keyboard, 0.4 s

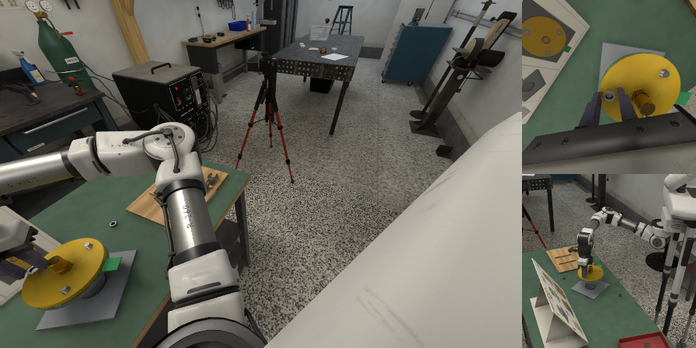R -500 438 169, 0 100 0, 87 0 49, 29. Base. Camera 575, 0 68 73, 100 0 0

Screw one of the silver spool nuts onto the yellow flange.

> q50
